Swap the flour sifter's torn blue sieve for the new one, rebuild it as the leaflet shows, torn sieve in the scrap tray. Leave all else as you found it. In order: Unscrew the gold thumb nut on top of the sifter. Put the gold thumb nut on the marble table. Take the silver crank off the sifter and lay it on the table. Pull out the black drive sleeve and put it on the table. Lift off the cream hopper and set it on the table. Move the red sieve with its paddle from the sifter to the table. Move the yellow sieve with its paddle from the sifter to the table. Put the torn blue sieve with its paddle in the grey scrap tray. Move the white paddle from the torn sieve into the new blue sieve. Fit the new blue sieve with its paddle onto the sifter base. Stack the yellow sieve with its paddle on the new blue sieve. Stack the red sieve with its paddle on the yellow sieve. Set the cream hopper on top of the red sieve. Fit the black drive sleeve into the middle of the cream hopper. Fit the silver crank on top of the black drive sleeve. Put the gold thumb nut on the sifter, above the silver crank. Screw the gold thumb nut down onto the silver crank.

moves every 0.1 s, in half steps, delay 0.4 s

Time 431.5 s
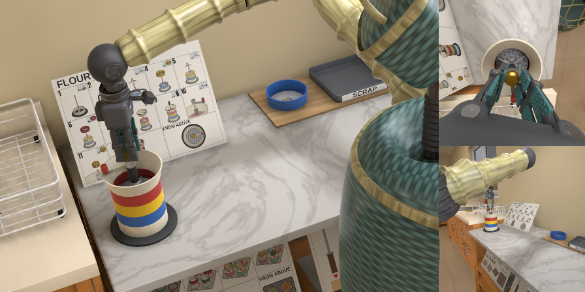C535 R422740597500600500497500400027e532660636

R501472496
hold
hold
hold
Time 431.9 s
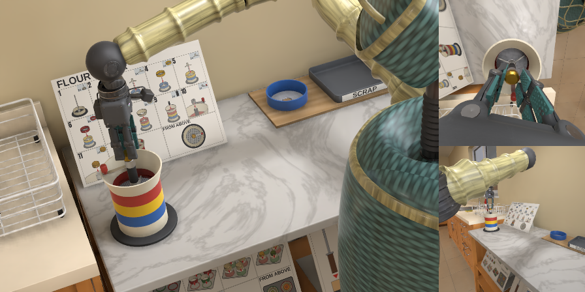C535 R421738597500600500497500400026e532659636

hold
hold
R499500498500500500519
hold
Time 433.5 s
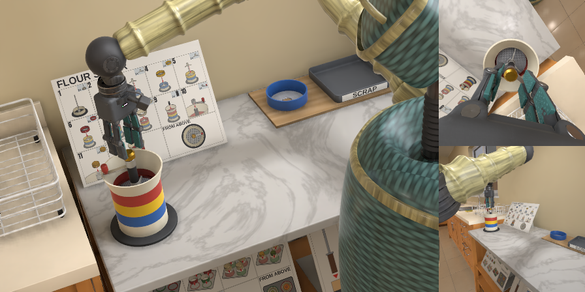C535 R422736597500600500421500438040e532649631

R500502500501606502500e495462466
R500502500500608500500
R500502500500608500500e493460460
R500502500501606502500
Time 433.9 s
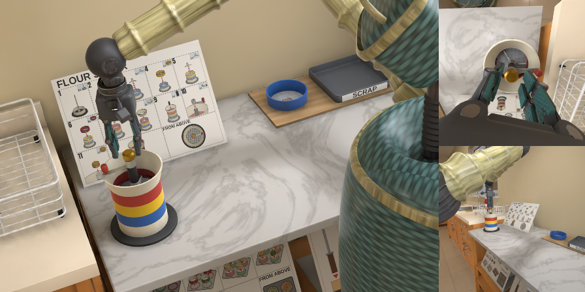C535 R422737597500600500401500516040e531641625

R501502502501608502500
R500500500500608500500e487460449
R500500500500606500500
R501504502500606500500e485464442
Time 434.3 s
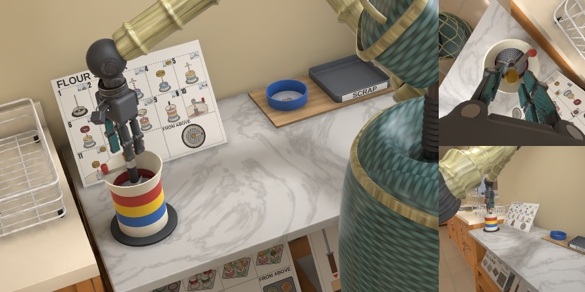C535 R421738597500600500444500583040e530632616

R502502499501606502500
R502502499501608502500e482466434
R500500500500608500500
R500502500500606500500
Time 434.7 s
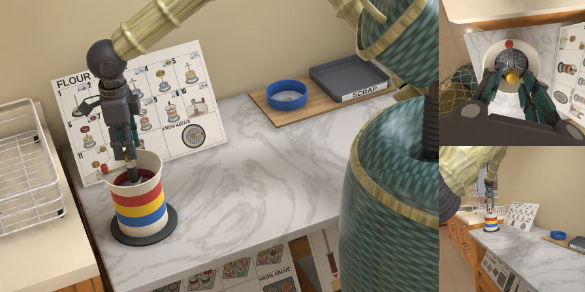C535 R422738597500600500523500597040e526623604

R500502500501608502500e477476425
R500502500501608502500
R500502500500606500500
R500502500500606500500e472488423
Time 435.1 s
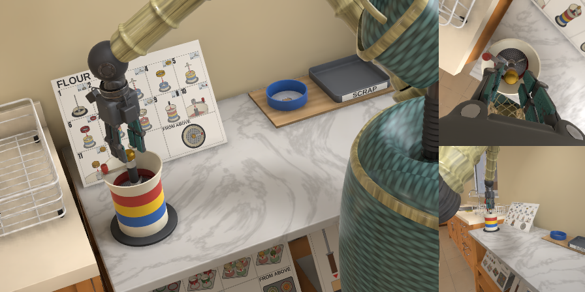C535 R422739597500600500587500549040e522616588

R500502500501608502500
R502502499501606502500
R502502499500594500500e475502430
R500502500500556500500
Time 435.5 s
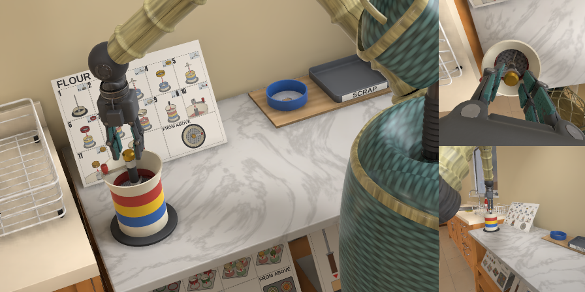C535 R422740597500600500595500469040e516613571

R499502503500518500500
R501500502
R502500499500498500483
hold
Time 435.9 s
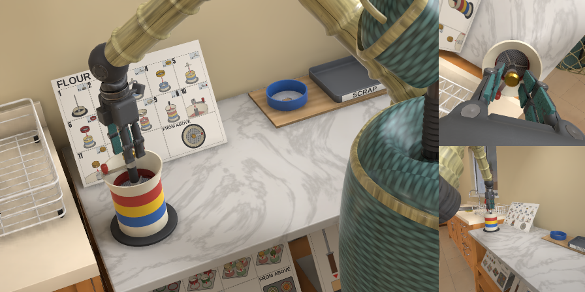C535 R422740597500600500550500413040e511613557

R499498498
hold
R499498503502490499500
R499498503502450499494
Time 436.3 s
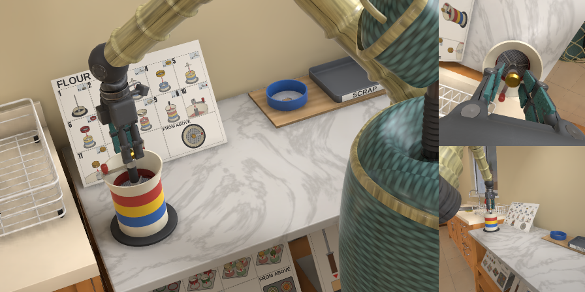C535 R422741597500600500547500412031e511613557

R499498503500412500500e525498570
R499496503498394501500
R500496500497392499500e532506588
R500496500499394498500
